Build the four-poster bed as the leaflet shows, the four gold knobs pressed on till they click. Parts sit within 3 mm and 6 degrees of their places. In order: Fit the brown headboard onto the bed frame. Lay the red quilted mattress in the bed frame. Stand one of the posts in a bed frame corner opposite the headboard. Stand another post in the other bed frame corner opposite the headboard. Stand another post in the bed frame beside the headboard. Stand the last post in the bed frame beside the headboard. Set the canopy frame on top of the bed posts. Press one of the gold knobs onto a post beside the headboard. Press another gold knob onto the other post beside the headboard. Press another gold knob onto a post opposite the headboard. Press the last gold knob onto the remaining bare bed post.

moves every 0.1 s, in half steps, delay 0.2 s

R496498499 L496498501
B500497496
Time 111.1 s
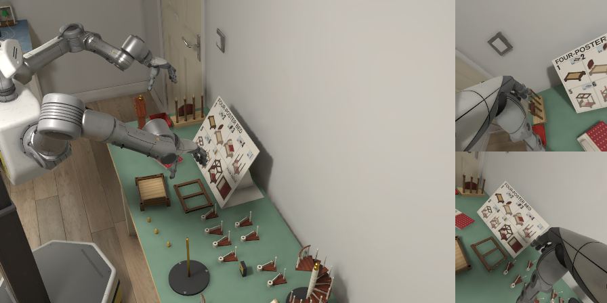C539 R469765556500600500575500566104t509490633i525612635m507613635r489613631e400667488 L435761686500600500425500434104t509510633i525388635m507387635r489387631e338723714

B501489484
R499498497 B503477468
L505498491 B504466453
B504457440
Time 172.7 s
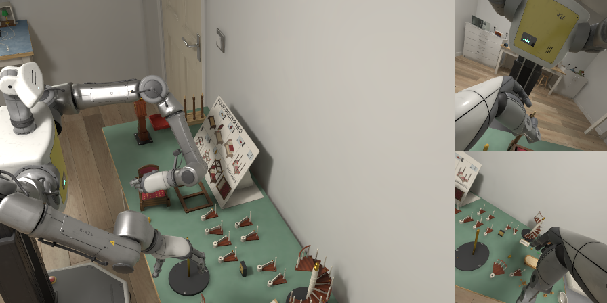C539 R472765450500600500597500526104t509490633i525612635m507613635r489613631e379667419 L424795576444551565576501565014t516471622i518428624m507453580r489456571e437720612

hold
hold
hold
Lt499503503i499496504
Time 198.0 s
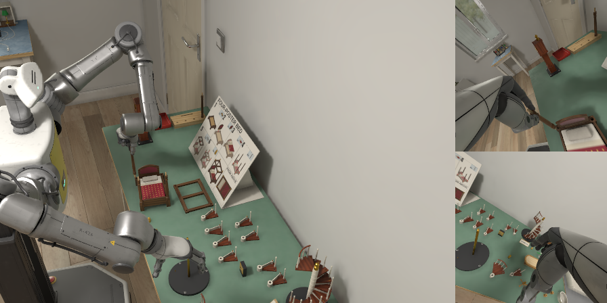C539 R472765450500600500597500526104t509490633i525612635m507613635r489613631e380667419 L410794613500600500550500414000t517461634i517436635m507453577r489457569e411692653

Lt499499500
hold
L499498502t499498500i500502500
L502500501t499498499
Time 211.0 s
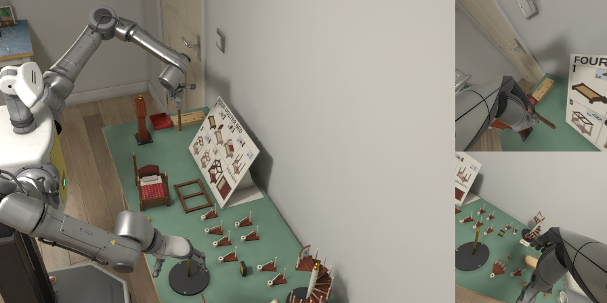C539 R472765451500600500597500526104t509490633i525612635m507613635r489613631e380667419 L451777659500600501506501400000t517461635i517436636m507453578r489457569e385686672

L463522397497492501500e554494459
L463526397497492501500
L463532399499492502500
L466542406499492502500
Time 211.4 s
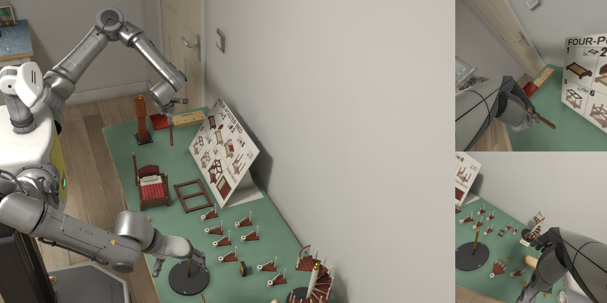C539 R472765450500600500597500526104t509490633i525612635m507613635r489613631e380667419 L444781640501600501511501401000t517461635i517436636m507453578r489457569e395685664

L471550418497492501500
L476550441497492501500
L484542467
L492530487
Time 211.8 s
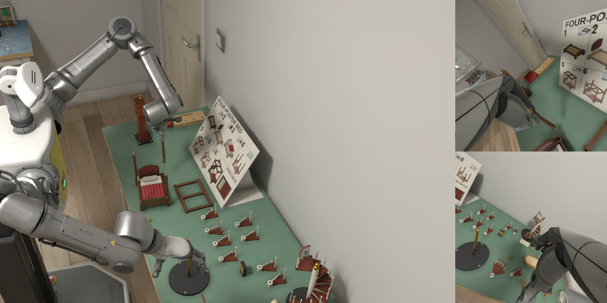C539 R472765450500600500597500526104t509490633i525612635m507613635r489613631e380667419 L439790623500600501517501401000t517461635i517436636m507453578r489457569e408690655

L497516497
hold
hold
hold
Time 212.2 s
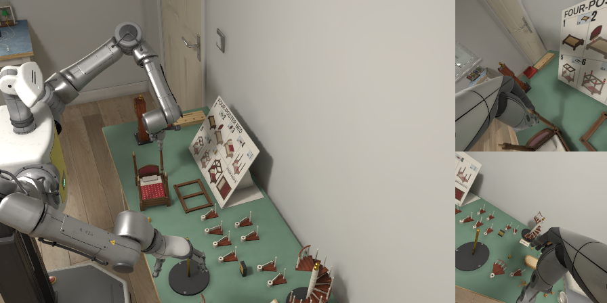C539 R472765451500600500597500526104t509490633i525612635m507613635r489613631e380667419 L438795622500600501517501402000t517461635i517436636m507453578r489457569e411693654

L497498501500498500500
L496498501
L492500497
L489500494503500499500
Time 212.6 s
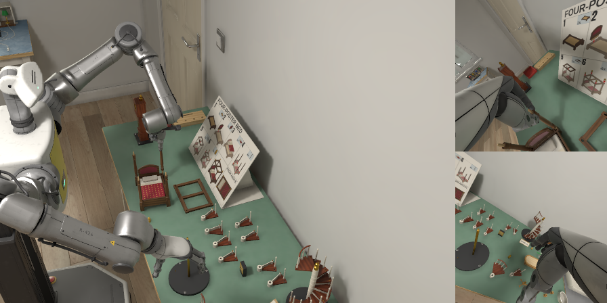C539 R472765450500600500597500526104t509490633i525612635m507613635r489613631e380667419 L438794621499600501518501402000t517461635i517436636m507453578r489457569e411693654

L491502497
hold
hold
hold
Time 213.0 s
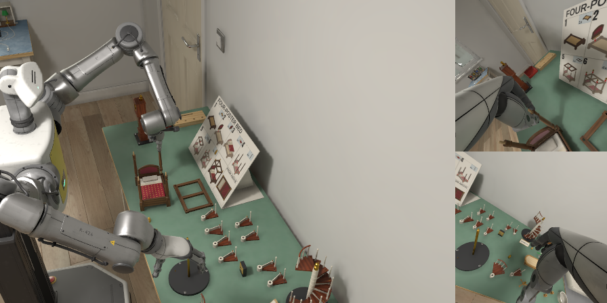C539 R472765450500600500597500526104t509490633i525612635m507613635r489613631e380667419 L437795621500600502518502402000t517461635i517436636m507453578r489457569e412693653

hold
hold
L499500502
Lt499498499r500499499
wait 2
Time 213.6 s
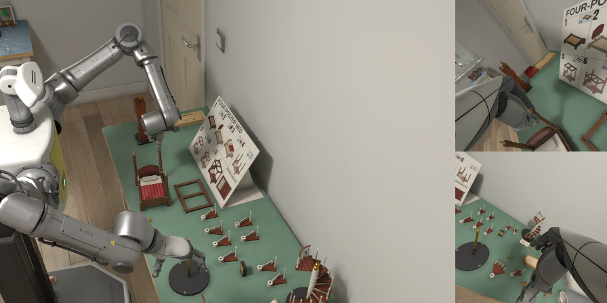C539 R472765450500600500597500526104t509490633i525612635m507613635r489613631e380667419 L437795621500600502518502402000t517461635i517436636m507453578r489457569e412693653

L497504503
L499508504e504502495
L499508504
L497506501
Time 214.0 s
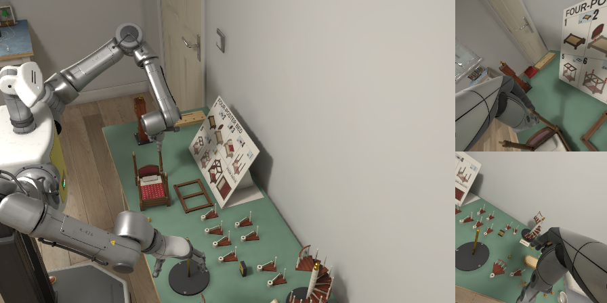C539 R472765450500600500597500526104t509490633i525612635m507613635r489613631e380667419 L437796621500600502518502402000t517461634i517436636m507453578r489456568e412693653

L497508501
L497508501
L497506501
hold
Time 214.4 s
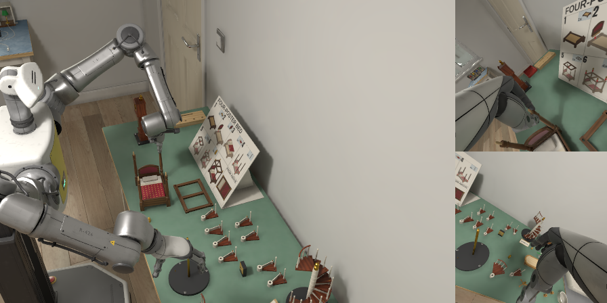C539 R472765450500600500597500526104t509490633i525612635m507613635r489613631e379667419 L437798621500600502518502402000t517461634i517436636m507453578r489456568e413694652

hold
hold
L497506501
L497512501
L497514501
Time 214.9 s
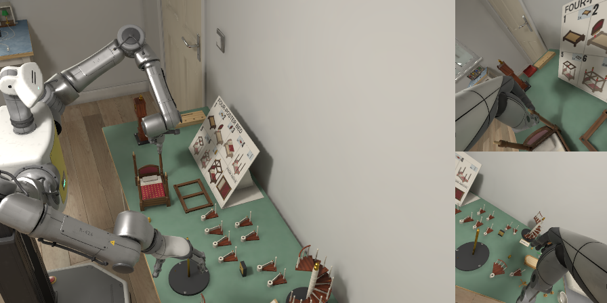C539 R472765450500600500597500526104t509490633i525612635m507613635r489613631e379667419 L437798621500600502518502402000t517461634i517436636m507453577r489456568e413695652

L497510501t499498500
Lt500499500i500501500
L497502501t500501500i500499500
L497500501
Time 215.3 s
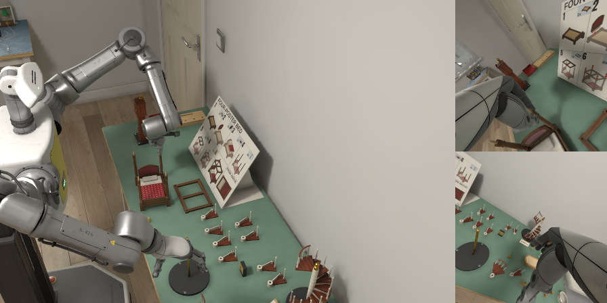C539 R472765450500600500597500526104t509490633i525612635m507613635r489613631e379667419 L437801621500600502518502402000t517461635i517436636m507453577r489456568e414697652

Lt500501500i500499500
Lt500501500i500498500
Lt499503500i499496500
Lt499507500i499493500m500500501r500500501
Lt499507500i499495500m500500502r500501502
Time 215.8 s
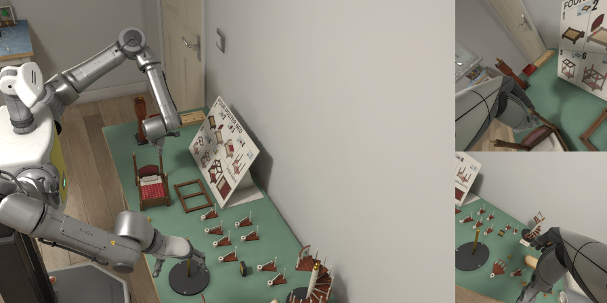C539 R472765450500600500597500526104t509490633i525612635m507613635r489613631e379667419 L437801621500600502518502402003t516463635i517434636m507453577r489456568e414697652

hold
Lr500501502
Lm499500501
Lr500500501
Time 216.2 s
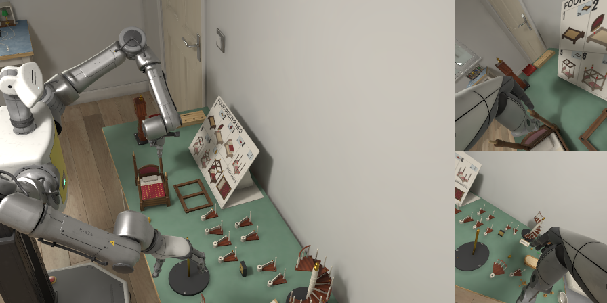C539 R472765450500600500597500526104t509490633i525612635m507613635r489613631e379667419 L437801621500600502518502402012t515470635i516429636m507453579r489457570e414697652

hold
hold
L497478501
L497458501
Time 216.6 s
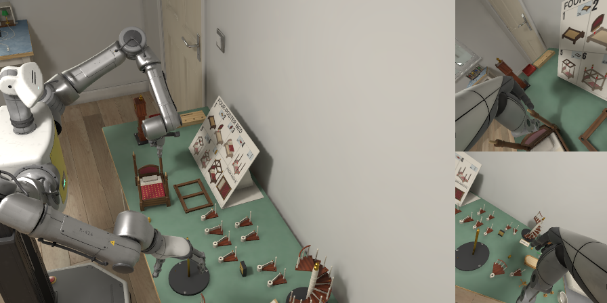C539 R472765450500600500597500526104t509490633i525612635m507613635r489613631e379667419 L437801621500600502518502402013t515470635i516429636m506453580r489457571e414697652

L497452501
L497460501
L497476501
hold
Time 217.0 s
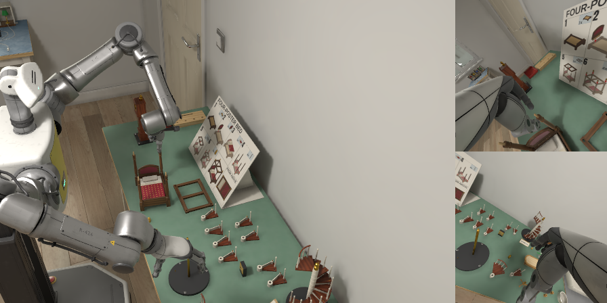C539 R472765450500600500597500526104t509490633i525612635m507613635r489613631e379667419 L437793621500600502518502402013t515470635i516429636m506453580r489457571e411691653

hold
hold
L497498501
Lt499503500i499495501
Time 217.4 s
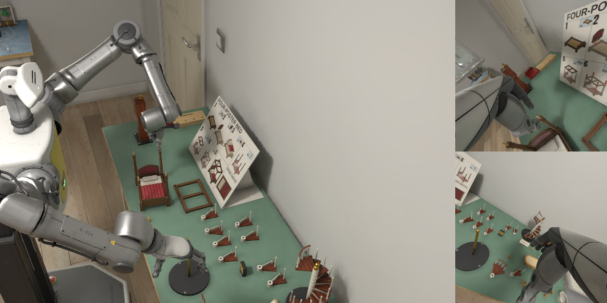C539 R472765450500600500597500526104t509490633i525612635m507613635r489613631e380667419 L437792621500600502518502402013t515470635i516429636m506453580r489457571e410691653

Lt497515502i499482502
Lt495529501i499471501
Lt494534498i500469498
Lt496526497i501476497
Lt498514497
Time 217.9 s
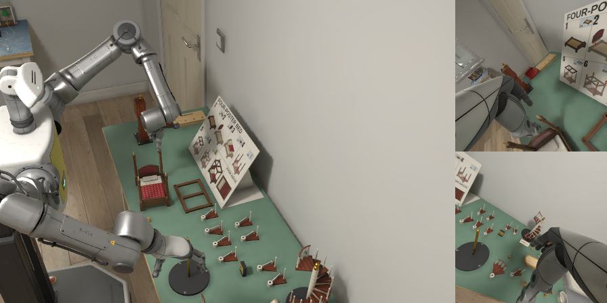C539 R472765450500600500597500526104t509490633i525612635m507613635r489613631e380667419 L437792621500600502518502402044t512490637i515406638m506453580r489457571e410691653

hold
hold
L514508496500496500500t500497501i500503501
L531518489500494500500t501493501i500508501
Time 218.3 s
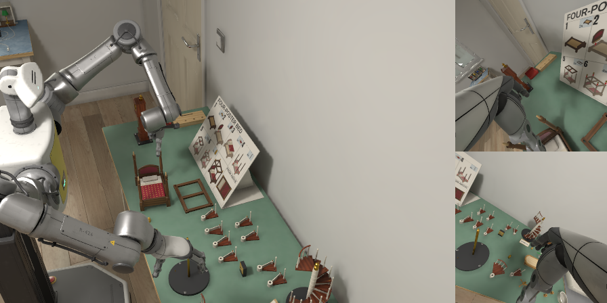C539 R472765450500600500597500526104t509490633i525612635m507613635r489613631e379667419 L437792621500600502518502402073t509510633i516388634m506453580r489457571e410691653

L551532481500492500500t502490501i500512501
L561544474498490499500t502489500i500512500
L566556467498486499500t502491499i500511498e554554453
L561564464499486497500t502491498i500510495e554558447
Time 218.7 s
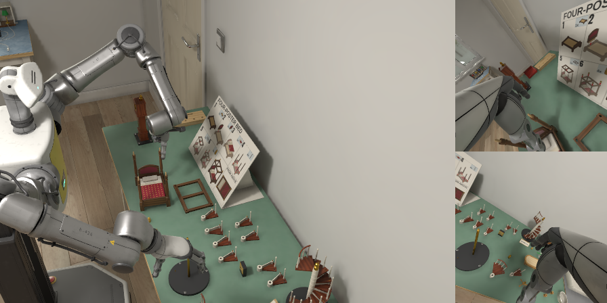C539 R472765450500600500597500526104t509490633i525612635m507613635r489613631e380667419 L445797618499600502523502403059t510501634i516399635m506453580r489457571e418697648

L555570462499486497500t502491495i500510492
L551572460499486497500t502490492i500510490
L548576457499486497500t502490490i500510493
L546576459497488497500t502490493i500510497
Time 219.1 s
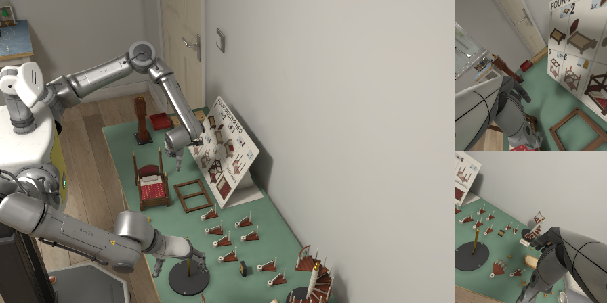C539 R472765450500600500597500526104t509490633i525612635m507613635r489613631e380667419 L458810610499600501533502406039t512489631i517413629m506453580r489457571e428711637

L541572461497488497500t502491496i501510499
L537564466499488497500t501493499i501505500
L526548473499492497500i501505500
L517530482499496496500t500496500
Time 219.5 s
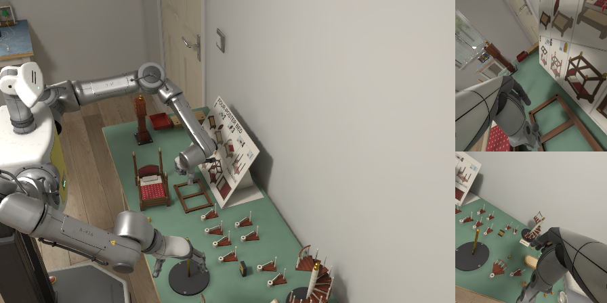C539 R472765450500600500597500526104t509490633i525612635m507613635r489613631e379666419 L468826602499600500542501409021t515477622i517426624m506453580r489457571e434726626

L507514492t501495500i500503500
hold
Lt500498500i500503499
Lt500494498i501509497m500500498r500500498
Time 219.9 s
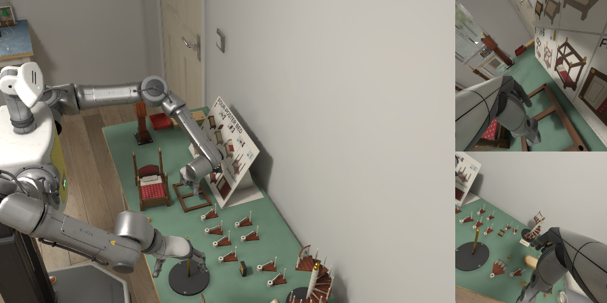C539 R472765450500600500597500526104t509490633i525612635m507613635r489613631e379666419 L471832598500600500545500411014t516471622i518429624m506453580r489457571e435731623

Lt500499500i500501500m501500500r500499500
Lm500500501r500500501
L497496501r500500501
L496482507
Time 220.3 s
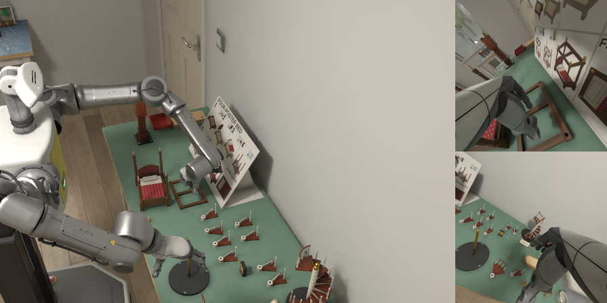C539 R472765450500600500597500526104t509490633i525612635m507613635r489613631e379667419 L471832598501600500545500411009t517468622i518433623m507453579r489456570e435730623

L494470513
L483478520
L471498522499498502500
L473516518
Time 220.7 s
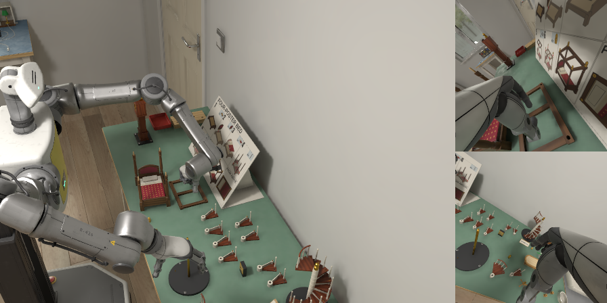C539 R472765450500600500597500526104t509490633i525612635m507613635r489613631e379666419 L471828600501600500545500411011t516469622i518430624m506453580r489457571e434727626

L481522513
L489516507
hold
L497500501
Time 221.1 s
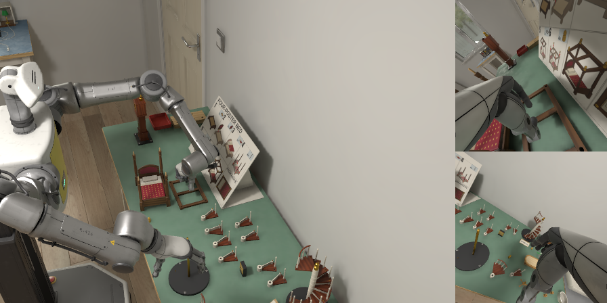C539 R472765450500600500597500526104t509490633i525612635m507613635r489613631e380667419 L466831603500600500545500411011t516469622i518430624m506453580r489457571e434728629

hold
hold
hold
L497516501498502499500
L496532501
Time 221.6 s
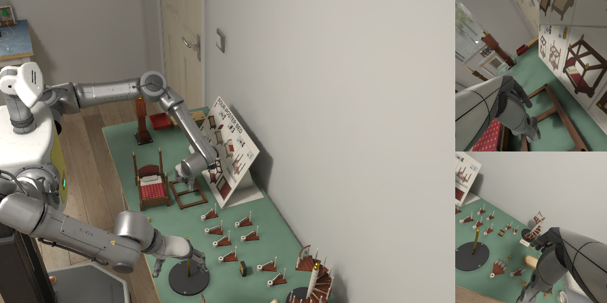C539 R472765450500600500597500526104t509490633i525612635m507613635r489613631e379667419 L466832603500600500545500411011t516469622i518430624m506453580r489457571e434729629

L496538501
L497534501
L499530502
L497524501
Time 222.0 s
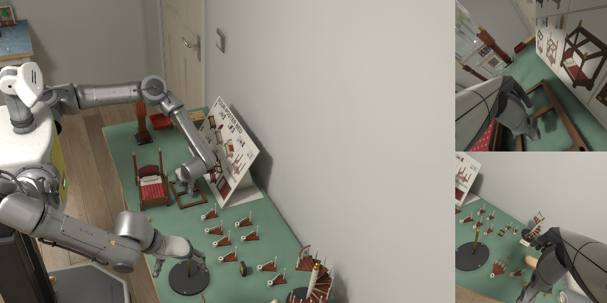C539 R472765450500600500597500526104t509490633i525612635m507613635r489613631e380667419 L466839603500600499545500411011t516469622i518430624m506453580r489457571e434734628

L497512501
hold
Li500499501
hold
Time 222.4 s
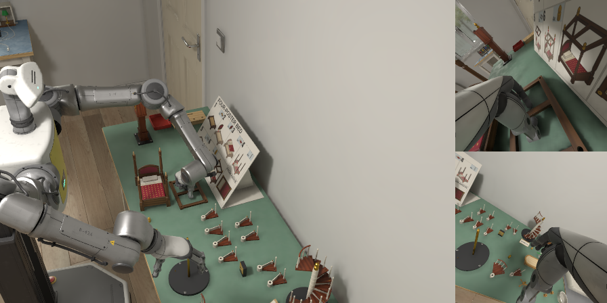C539 R472765450500600500597500526104t509490633i525612635m507613635r489613631e380666419 L466842603500600500545500411011t516469622i518431623m506453580r489457571e434736627

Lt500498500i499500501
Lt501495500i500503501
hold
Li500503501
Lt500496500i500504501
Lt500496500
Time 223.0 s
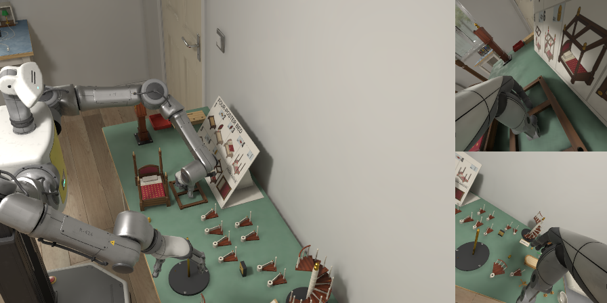C539 R472765450500600500597500526104t509490633i525612635m507613635r489613631e380667419 L466842603500600500545500411006t517465622i518432623m506453580r489457571e434736627

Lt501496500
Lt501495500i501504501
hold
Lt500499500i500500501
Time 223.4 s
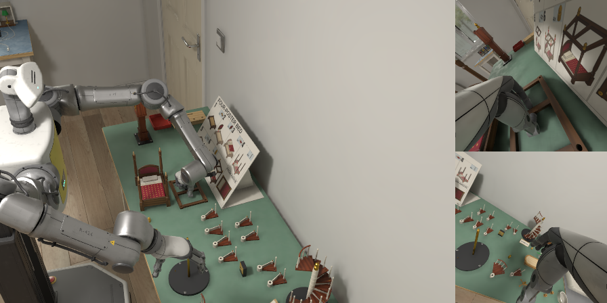C539 R472765450500600500597500526104t509490633i525612635m507613635r489613631e380667419 L466842603500600500545500411001t518461622i518434623m506454580r489457571e434736627

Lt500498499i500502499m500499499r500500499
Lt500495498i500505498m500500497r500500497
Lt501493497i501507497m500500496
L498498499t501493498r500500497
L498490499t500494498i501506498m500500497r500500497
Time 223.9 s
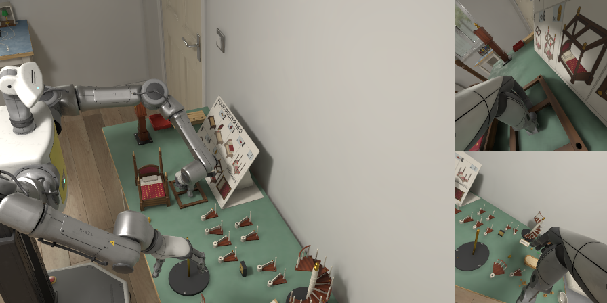C539 R472765450500600500597500526104t509490633i525612635m507613635r489613631e380667419 L466842603500600500545500411000t518459622i519435622m507453577r489456569e434736627

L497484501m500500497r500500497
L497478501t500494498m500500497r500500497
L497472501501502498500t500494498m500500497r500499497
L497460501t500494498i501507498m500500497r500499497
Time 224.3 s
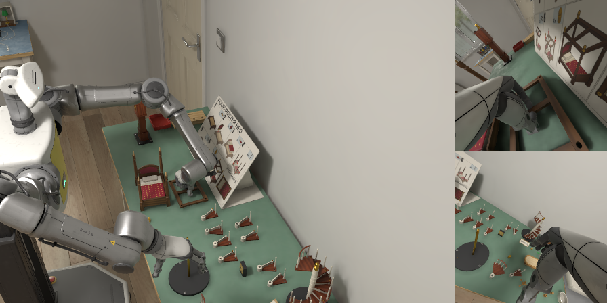C539 R472765450500600500597500526104t509490633i525612635m507613635r489613631e379667419 L466839603500600499545499411000t518459622i519435623m507453574r489456565e434734628

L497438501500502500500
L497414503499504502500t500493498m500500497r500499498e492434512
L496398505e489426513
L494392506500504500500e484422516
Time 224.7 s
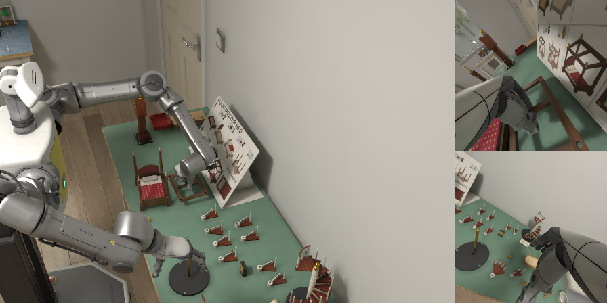C539 R472765450500600500597500526104t509490633i525612635m507613635r489613631e379667419 L466827603501600500543499410000t518459622i519435623m507453570r489455562e433724630

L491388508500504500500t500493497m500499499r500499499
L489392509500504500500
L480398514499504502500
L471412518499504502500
